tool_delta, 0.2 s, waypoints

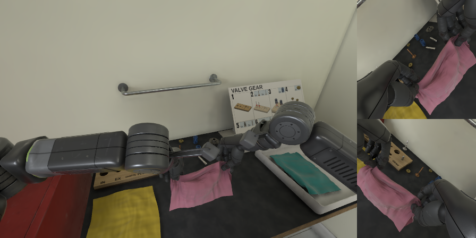R 133 360 351, -12 99 -8, -53 0 85, 0, tips 21 53 119, 21 66 126, 5 38 121, -12 49 122, -28 52 109. L -13 364 312, 9 100 -1, -7 -1 -100, 0, tips 15 -58 116, 24 -62 126, 3 -61 124, -13 -55 122, -28 -58 109. Base. Head 9 20. Camera 502, -1 48 88, 100 2 0

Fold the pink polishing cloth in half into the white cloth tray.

R499499500500501500500t501526480i499475490m500496497r500501500l500500500 L499501501500500499500t505479485i495528488m502509496r500499500l500500500 B500500500 E502501
